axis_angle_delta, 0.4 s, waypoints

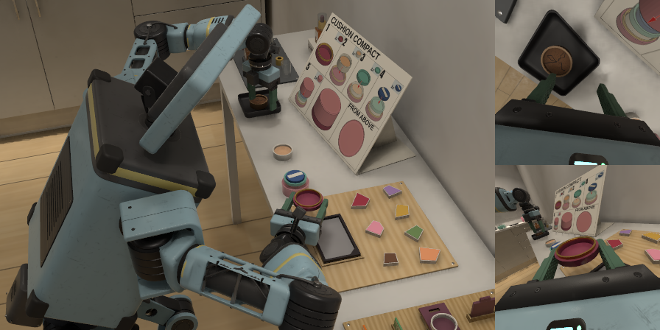R 457 -36 80, 57 82 0, 82 -57 -1, 70. L 471 475 51, 0 0 -100, 50 -86 0, 78. Base. Camera 74 -1259 1196, 15 77 -61, 97 -23 -5

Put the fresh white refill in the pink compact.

right position: 0.0 0.0 0.0; gripper: 6.1
left position: 0.0 -15.3 -0.2; rotation: -0.92 0.13 -0.36 0.1
base: 0.0 0.0 0.0
